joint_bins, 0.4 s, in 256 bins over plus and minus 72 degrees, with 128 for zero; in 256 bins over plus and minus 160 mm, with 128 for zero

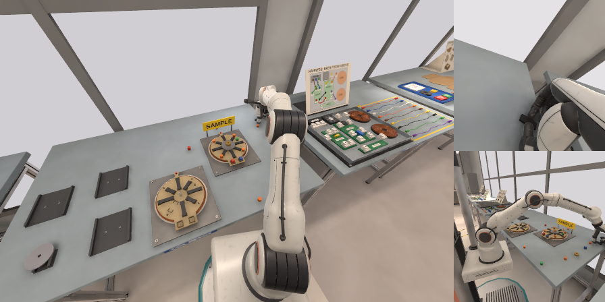R joints 14 49 61 -17 39 0, 863 -198 -2, 0 -1 -100, 94 -34 0, 0, tips 25 51 154, 26 83 156, 9 62 105, -14 57 94, -30 56 84. Torso joints 424. Base. Head -8 47. Camera 21 145 631, 68 -10 -73, -14 -99 0

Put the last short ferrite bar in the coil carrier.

128 127 128 127 129 129 0 129 135 125 129 122 125 128 128 123 128 128 123 129 129 124 128 128 128 128 128 128
